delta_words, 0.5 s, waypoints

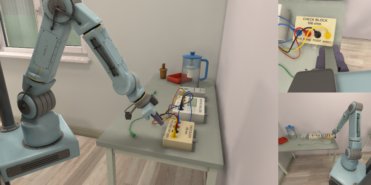R 80 376 716, 66 75 -3, 0 -4 -100, 21. Base. Camera 1268, 0 35 94, 100 0 0

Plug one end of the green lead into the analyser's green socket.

R left 35 up 14 away 12 tipnear 9 ccw 15 tipleft 10 B500500500
